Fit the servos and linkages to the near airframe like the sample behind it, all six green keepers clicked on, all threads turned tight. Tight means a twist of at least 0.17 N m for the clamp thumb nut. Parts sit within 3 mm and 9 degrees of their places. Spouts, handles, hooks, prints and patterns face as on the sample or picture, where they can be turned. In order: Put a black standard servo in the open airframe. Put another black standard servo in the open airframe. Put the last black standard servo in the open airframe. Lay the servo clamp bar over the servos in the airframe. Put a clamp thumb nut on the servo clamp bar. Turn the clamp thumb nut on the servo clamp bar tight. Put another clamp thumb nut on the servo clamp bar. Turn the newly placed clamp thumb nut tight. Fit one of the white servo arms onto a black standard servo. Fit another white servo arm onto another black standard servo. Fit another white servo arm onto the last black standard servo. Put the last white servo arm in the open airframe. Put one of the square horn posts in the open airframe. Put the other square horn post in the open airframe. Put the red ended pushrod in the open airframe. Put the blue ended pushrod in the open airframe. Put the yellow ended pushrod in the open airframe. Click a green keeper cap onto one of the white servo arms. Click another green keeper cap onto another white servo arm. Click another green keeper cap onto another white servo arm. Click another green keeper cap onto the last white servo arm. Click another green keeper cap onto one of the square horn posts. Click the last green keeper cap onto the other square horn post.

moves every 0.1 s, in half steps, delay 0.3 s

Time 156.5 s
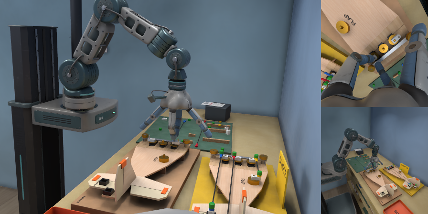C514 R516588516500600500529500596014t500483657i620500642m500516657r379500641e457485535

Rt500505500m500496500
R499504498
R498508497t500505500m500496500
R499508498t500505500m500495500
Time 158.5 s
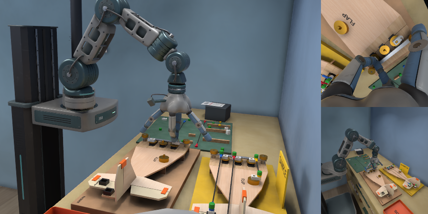C514 R516592516501600500529500596000t500494658i617500643m500509657r382500643e459486534

R499526498t500509496i493500505r503500502
R499530498i493500505r507500505
Ri493500505r507500505
Ri493500504r507500504
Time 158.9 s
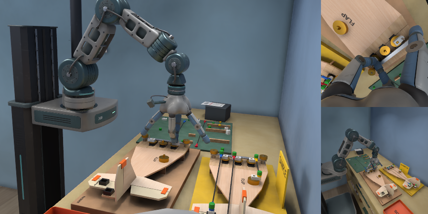C514 R516593516501600500529500596000t500495657i613500647m500509657r387500647e459486534

Ri494500503r503500501
Rr502500501
R500528500i497500502r502500501
R500510500t500504497i503500499m500491495r497500498
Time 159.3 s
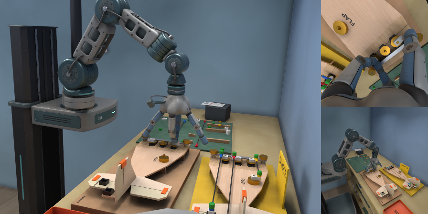C514 R515593516501600500529500596000t500496657i605500652m500509657r394500652e459486534

R498490501t500497499i510500494m500498498r487500491
R498468504t500485500i515500490m500510500r484500489e481494502
R499452511t500485501i513500491m500511501r485500488
R496456538t500489501i510500492m500510501r490500492
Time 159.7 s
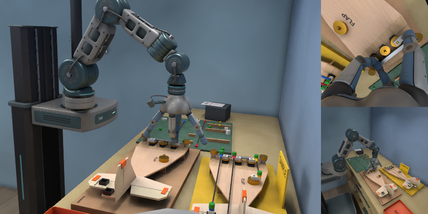C514 R515592516500600500529500596000t500495657i605500653m500509657r394500652e459486534

R498472570i507500494
R496488594i506500495
R494502603
R495510605
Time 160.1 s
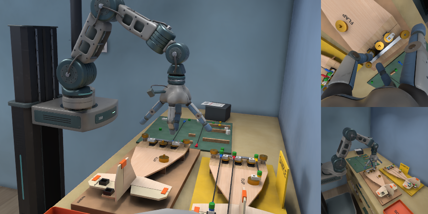C514 R515584521501600500529500596020t500480658i619500642m500519657r377500639e454484536

R496512606501498502500
R495512608
R493512606
R493512606500498500500
